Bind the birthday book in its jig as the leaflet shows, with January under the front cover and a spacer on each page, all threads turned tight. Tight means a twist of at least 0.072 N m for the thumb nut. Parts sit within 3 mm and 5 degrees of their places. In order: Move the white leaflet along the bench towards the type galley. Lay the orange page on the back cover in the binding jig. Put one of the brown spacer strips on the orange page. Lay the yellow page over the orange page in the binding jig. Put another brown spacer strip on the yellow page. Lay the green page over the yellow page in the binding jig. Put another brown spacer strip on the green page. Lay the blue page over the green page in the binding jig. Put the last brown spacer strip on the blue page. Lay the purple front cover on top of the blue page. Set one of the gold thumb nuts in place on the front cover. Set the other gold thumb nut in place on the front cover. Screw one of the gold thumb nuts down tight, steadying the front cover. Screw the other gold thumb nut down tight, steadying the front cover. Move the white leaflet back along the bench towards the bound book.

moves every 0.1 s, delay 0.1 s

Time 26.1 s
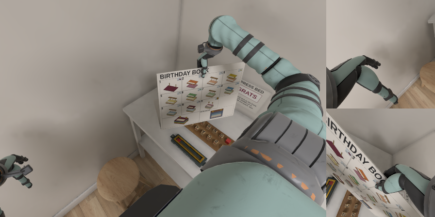C550 R543599383512592462473540588000t513539603i517550604m503550605e589569327 L391623286500600500564500423080t513510603i518411604m503410605e426621211 E460549

R472498525501492501500
R482497514
R493497503501498500500
hold
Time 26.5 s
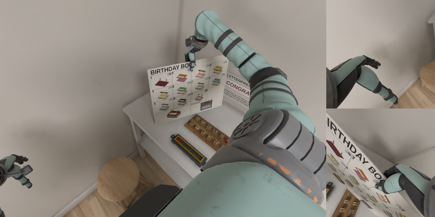C550 R534598392515592464465539585000t513539603i517550604m504550605e580570332 L391623285500600500564500423080t513510603i518411604m503410605e427621211 E460549

hold
hold
hold
hold
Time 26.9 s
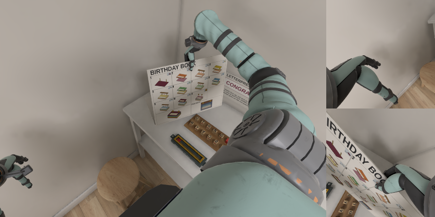C550 R534598392515592464465539585000t513539603i517550604m504550605e579570333 L391623286500600500564500423080t513510603i518411604m503410605e426621211 E460549

R499497498
R500497497
hold
hold
